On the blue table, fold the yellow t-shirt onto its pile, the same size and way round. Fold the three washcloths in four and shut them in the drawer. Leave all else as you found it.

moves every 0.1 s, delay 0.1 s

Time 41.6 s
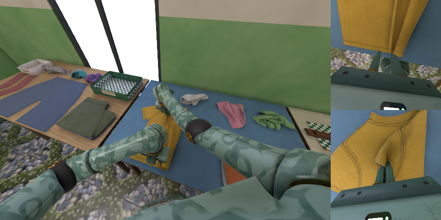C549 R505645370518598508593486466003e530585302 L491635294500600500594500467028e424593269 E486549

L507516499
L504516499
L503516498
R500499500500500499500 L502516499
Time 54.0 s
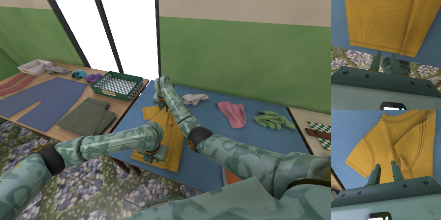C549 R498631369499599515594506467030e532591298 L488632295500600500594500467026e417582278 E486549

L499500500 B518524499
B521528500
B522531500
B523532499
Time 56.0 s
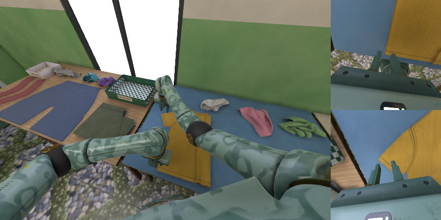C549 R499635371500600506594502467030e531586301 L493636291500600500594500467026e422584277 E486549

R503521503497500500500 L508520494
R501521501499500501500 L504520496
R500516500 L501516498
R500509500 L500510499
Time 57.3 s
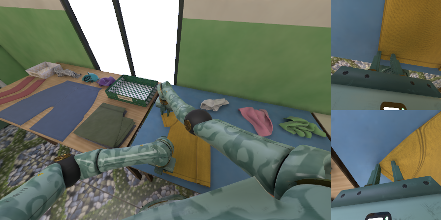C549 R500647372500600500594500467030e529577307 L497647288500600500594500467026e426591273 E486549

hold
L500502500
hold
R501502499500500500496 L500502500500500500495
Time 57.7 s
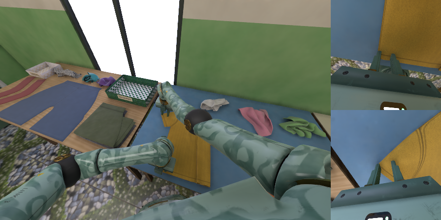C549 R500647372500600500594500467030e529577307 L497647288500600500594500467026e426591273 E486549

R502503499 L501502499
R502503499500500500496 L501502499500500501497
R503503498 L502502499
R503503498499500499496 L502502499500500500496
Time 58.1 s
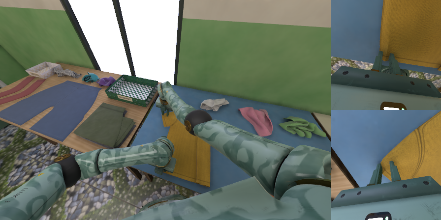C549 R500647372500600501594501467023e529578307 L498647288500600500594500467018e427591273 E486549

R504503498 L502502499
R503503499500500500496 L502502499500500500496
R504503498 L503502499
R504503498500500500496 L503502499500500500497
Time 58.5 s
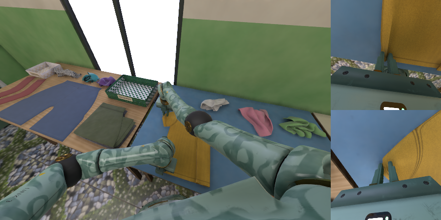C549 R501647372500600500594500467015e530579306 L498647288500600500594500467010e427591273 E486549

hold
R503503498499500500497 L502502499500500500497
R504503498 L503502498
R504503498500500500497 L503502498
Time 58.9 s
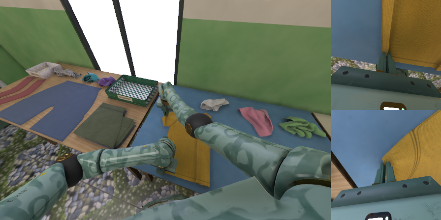C549 R502647372500600500594500467006e530581305 L499647287500600500594500467004e428591273 E486549

R504503498 L503502499
R504503498
R504503498
hold
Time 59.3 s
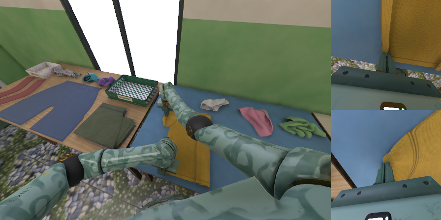C549 R503647371499600501595501467002e531583304 L500647287500600500594500467004e429591273 E486549

R503503499
hold
hold
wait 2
R500498500500500498500 L501499499
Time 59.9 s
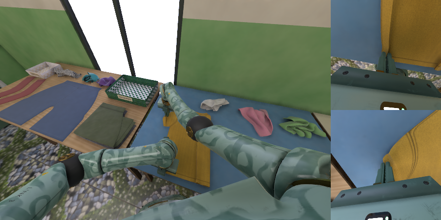C549 R503647371499600501595501467002e531583304 L500647287500600500594500467004e429591273 E486549

R499492500501501498500 L501497499
R500482500502501499500 L502494500500500501500
R503476498502500500500 L503492499
R508476497502500501500 L503492499500500502500
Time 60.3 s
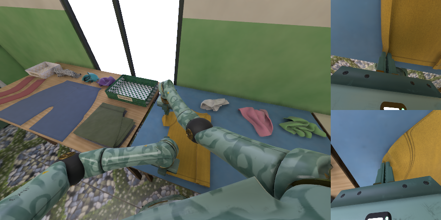C549 R503642371501600503594500467002e531584303 L501645287500600500594501467004e429591274 E486549

R512477496502500503500 L503494499500500502500
R515479495501500504500 L504495499501500502500
R517481495501500504500 L505496498501500503500
R519483494501499503500 L505496499501500503500
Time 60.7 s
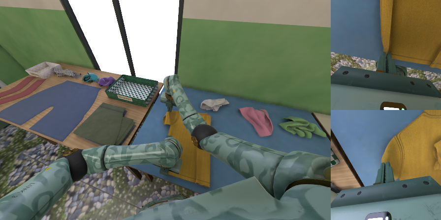C549 R510631369496600507594506467002e538592299 L502643286496600501594504467004e433588277 E486549

R521485494502499503500 L505496499501500503500
R522487493502500504500e526510496 L505496498501500503500
R522488492502500504500e527509496 L506496498502500503500
R523490492502500504500 L506497498501499504500
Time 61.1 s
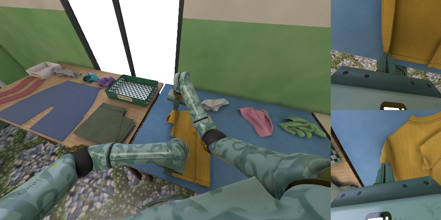C549 R518626367492599510594511467002e546596297 L504642286492600503594508467004e436587278 E486549

R524492493501500504500 L506497498501500504500
R524494493501500504500 L506498498501500504500
R524496492502500504500 L506499498502500504500
R524500492503500505500 L506499498502500504500
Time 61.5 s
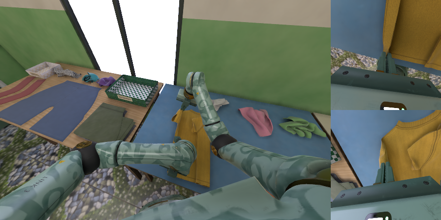C549 R528623364486598513593518468002e556600294 L507641285486599504593515468004e441585280 E486549

R524504493503500505500 L506500498501500504500
R523507493503500505500 L506501498501500504500
R523509493503499506500 L506501498502500504500
R522510493502500506500 L505502498502500504500
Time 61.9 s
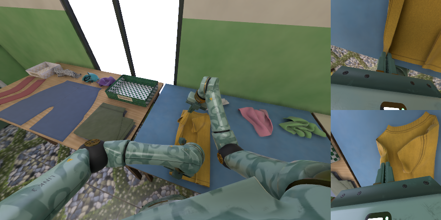C549 R539625360478596518591527469002e562604287 L510641284480598506592521468004e447583281 E486549

R521511493502500506500 L505502499501500504500
R519513494503500506500e493509484 L505502499501500504500
R519515495503500506500e486508486 L505502498502500504500
R517517495502500505500e485506488 L504503498502500504500
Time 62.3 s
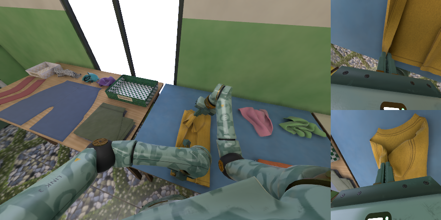C549 R548631358468592521588537471002e562608280 L512642284474596508591527468004e453582281 E486549

R516519495502500504500e486504491 L504504498501500504500
R514520495502500504500e485502493 L504504498501500503500
R512520496502500504500e486501496 L503504499501500503500
R508516497501500503500e493501497 L502503499501500502500
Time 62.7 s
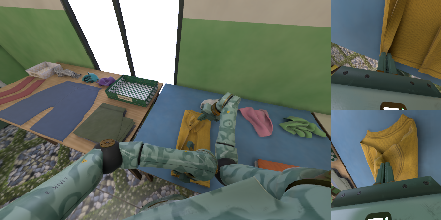C549 R554639355461589524585545472002e556610276 L514644283469595510589532469004e458582280 E486549

R505510498501500502500e501501497 L501502499501500501500
R503504499
hold
hold
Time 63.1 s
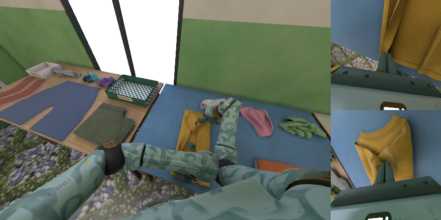C549 R556643355459588525584547473002e555611274 L514645283468594511589534469004e460582279 E486549

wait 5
R502499500
R505499499e499500502 L500501499
R507500498e498499502
R506500498e498499502 L500501500
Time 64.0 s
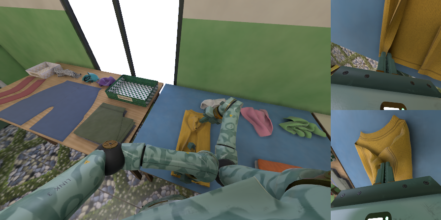C549 R557643355459588525584547473002e555611275 L514645283468594511589534469004e460582279 E486549

R504500498 Le503492505
R501500499 Le505482511
Le506477512
R500499500500500500516 L500499500500500500514e507478510
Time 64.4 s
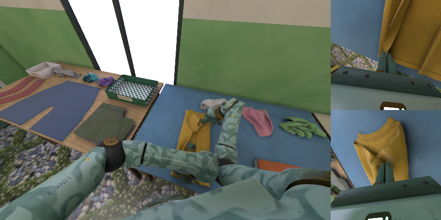C549 R559643354459588525584547473002e554610275 L514645283468594511589534469004e461578281 E486549

R501498499499500499500 L502498499499500499512e504487506
R504498498499500497510e499500502 L504498499499500498500e501497502
R510497496497500493500 L510498496498500495500e497508497
R515496494496501489500 L516499494497500492500e494516493
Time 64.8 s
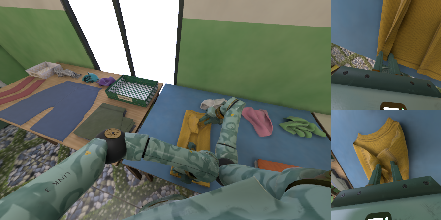C549 R560643354461589524585545472027e554610275 L515645283469594511589533469016e463572284 E486549

R519496492495501487500 L518500493497500489500e493516493
R519497491493500487500 L518500493496500488500e492513495
R515493493493500488500 L516495495496500488500
R512489495494500490500 L513490497497500490500
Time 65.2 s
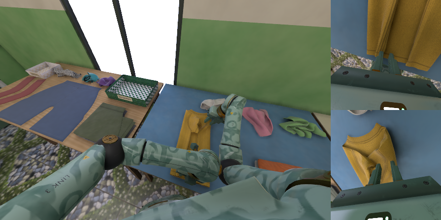C549 R568641351478596517591526469027e561611275 L523644280483598506593518467016e460578282 E486549

R508485497496500493500 L510486498498500492500
R505483497497500495500 L506484499498500494500
R503482498497500496500 L504483500498500495500
R502484499498500497504 L503483501498500496510
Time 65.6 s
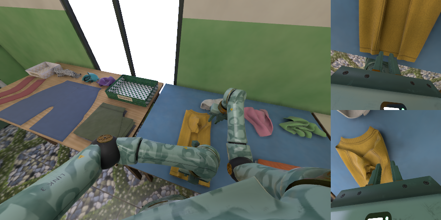C549 R572635349490599510594513467027e571609277 L527639279496600502594505467016e457578283 E486549

R501487500499500499500 L502487501
R500492499499500500500 L501492500
R500496499 L500496500
hold
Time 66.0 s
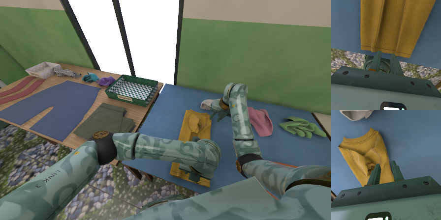C549 R572630349493599508594509467031e578606279 L528633279499600500594501467026e456576284 E486549

L499500500500499499500
hold
L500500499500500500500
hold
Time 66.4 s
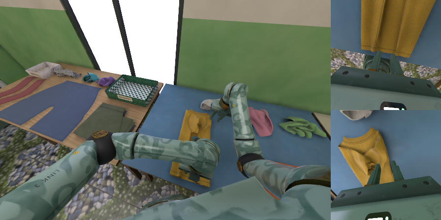C549 R572629349493599508594509467031e579606279 L528633279500600500595500468026e455576284 E486549

hold
hold
B501500497
B501499487
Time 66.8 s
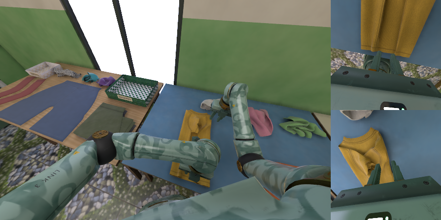C549 R572629349493599508594510467031e578606279 L528633279500600500594500467026e456576284 E486549

B502498474
B504498461
B505497449
B506496440
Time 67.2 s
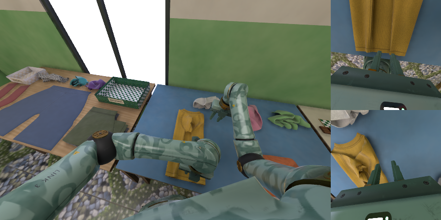C549 R572629349493599508594509467031e577606280 L528633279500600500594500467026e454576283 E486549

B506496433
B506495428
B507495426
B507495428
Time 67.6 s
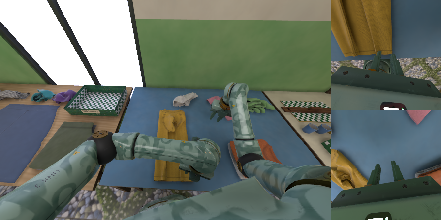C549 R572629349493599508594510467031e577606281 L528633279500600500594500467026e454576282 E486549

B507496432
B506496439
B505496448
B504497460
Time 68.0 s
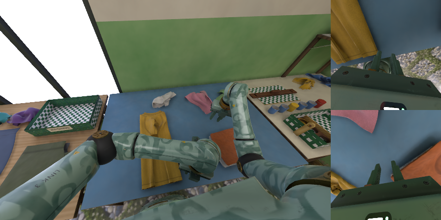C549 R572629349493599508594510467031e577606280 L528633279500600500594500467026e454576283 E486549

B502499473
B501500487
hold
hold
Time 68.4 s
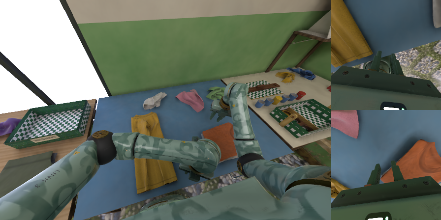C549 R572629349493599508594510467031e578606279 L528633279500600500594500467026e456576284 E486549

hold
hold
hold
E510505
E532513
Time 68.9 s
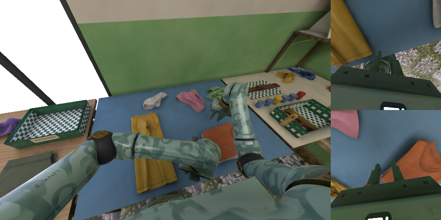C549 R572629349493599508594510467031e578606279 L528633279500600500594500467026e456576284 E486549

E552521
E557522
E541516
hold
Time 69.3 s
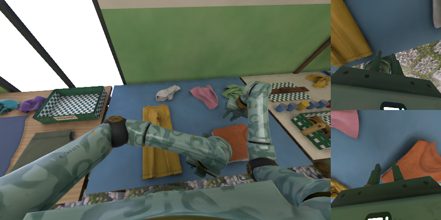C553 R591628336494599509587510451031e585605266 L536632275500600500587500452026e465575292 E496553

hold
hold
hold
hold
hold
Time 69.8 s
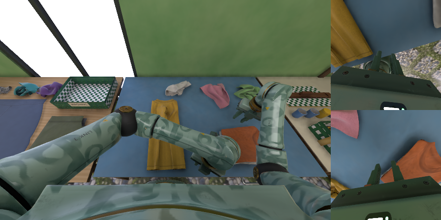C555 R599628329495599509583509445031e587605260 L539631272500600500584500445026e470574295 E500554

R494499497500502500500 L495499502500496500500
R488499493499504500500 L490498505500492500500
R481498489498505500500 L484498507500488500500
R476498486497507499500 L481498509500484500500
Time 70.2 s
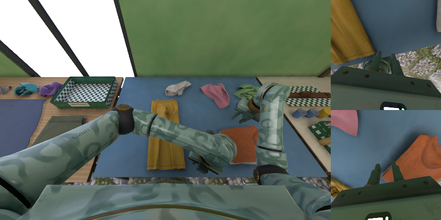C555 R595628327495600509580509441031e587605258 L536631274500600500588500452026e468574296 E500554

R474498485497508499500 L479498509500482500500
R475499484497508500500 L479497509500482500500
R475499484498507500500 L480498508500483501500
R475499484498507500500 L480499507500483501500
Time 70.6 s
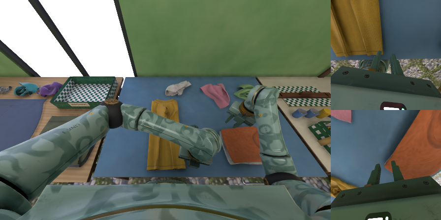C555 R584627321498600505573505432031e593604253 L527630278500600500597499477026e459572301 E500554

R475499485498508500500 L480499507500482500500
R476499485498508500500 L481499506500482500500e481499504
R476499484498508500500 L482499505500483501500e482499503
R476499484498508500500 L482499505500483501500
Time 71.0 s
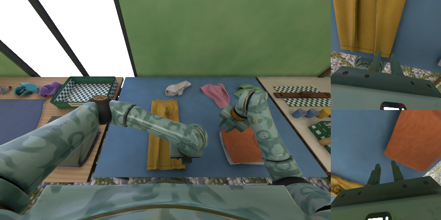C555 R574626314499600503564503424031e597603251 L518629281500600500600500504026e450571303 E500554

R477499485498508500500 L482499504500483500500
R477499485498508500500 L482499503500483500500
R477499484498508500500 L482500503500482501500
R478499484499508500500 L483500502500482501500
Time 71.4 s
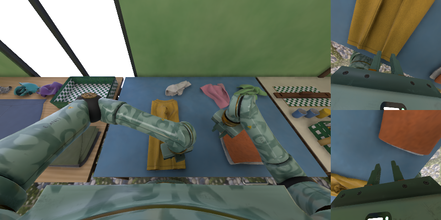C555 R563626308500600501554501416031e600601252 L510629283500600500595500531026e442569305 E500554

R478499485499508501500 L484499501500483500500
R478500485499508500500 L484499501500483500500
R478500485499508500500 L484500501500482501500
R479500485500508500500 L484500500500482501500e485501498
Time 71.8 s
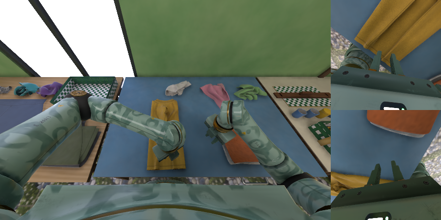C555 R553626301501600500543500410031e600600253 L503629284500600500583500555026e435568305 E500554

R479500484500507501500 L484501499500483500500e484502497
R479502484500508501500 L485502498500483500500e485500498
R479503485499508500500 L486503497500483500500e487500498
R480504485499508500500 L486503497500483500500e487501497
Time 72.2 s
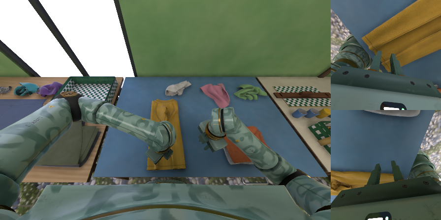C555 R544627295500600500532500405031e598601255 L496630284500600500566500576026e428568304 E500554

R480506485500508500500 L486504496500482501500e487502496
R480507484500508500500 L486505495500482501500
R480507484500508500500 L486506494500483500500
R480508485500508501500 L487506494500483500500
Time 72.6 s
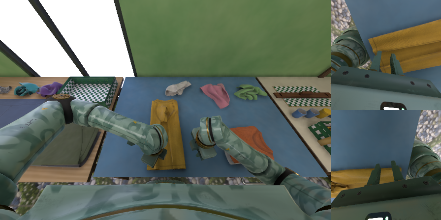C555 R535630288501600500520500402031e594603255 L490632282500600500543500590026e422568303 E500554

R481509485500508501500 L488506493500483500500
R481509484500508500500e488507495 L488507492500482500500
R481509484500508500500e488506496 L488507492500482501500
R482509485500508500497e487506493 L489507492500484501503
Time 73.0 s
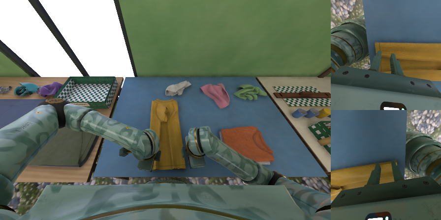C555 R526634282500600500508500400031e588607253 L485635279500600500517500599026e416570300 E500554

R487507489500506500500 L492505493500488500500
R492504492500503500500 L495503495500492500500
L497502498500496500500
hold
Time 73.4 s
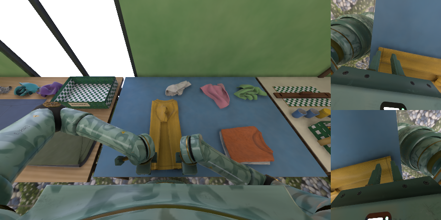C555 R521637277500600500500500400028e583609250 L482637277500600500500500600029e413572298 E500554

R500500500
hold
hold
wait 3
R501500499
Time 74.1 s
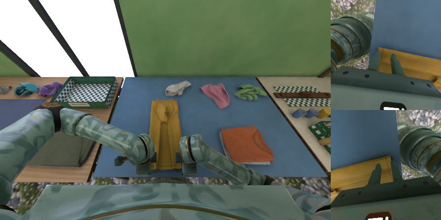C555 R521637277500600500500500400028e583609250 L481637277500600500500500600029e413572298 E500554

hold
R500500500
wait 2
R501507503 L500506499
R502513505 L500513499
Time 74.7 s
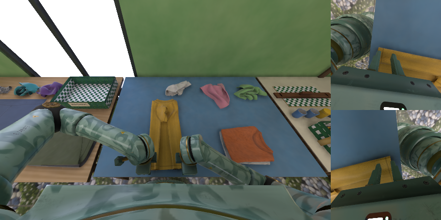C555 R521637277500600500500500400028e583609249 L481637277500600500500500600029e413572298 E500554

R501516504 L500516499
R500515502 L500516500
R500510500500501500500 L500510500
L500503499500500500497
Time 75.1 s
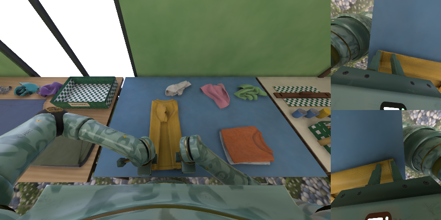C555 R522644279500600500500500400028e580612241 L482644277500600500500500600029e413576295 E500554

hold
hold
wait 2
R500501500 L500500500
R500502500 L500501500
